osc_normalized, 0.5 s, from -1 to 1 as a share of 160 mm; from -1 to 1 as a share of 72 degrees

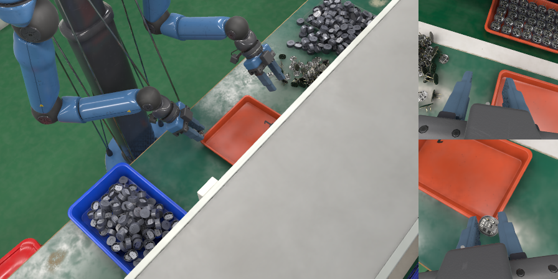R 338 7 70, 46 36 -81, 62 -79 0, 29. L 438 286 136, 64 7 -77, 12 -99 0, 47. Camera 1049 -528 1330, -44 35 -83, 74 67 -11

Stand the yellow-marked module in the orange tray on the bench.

[0.372, 0.565, -0.040, -0.002, -0.001, 0.034, 0.48, 0.000, 0.000, 0.000, 0.000, 0.000, 0.000, 0.01]
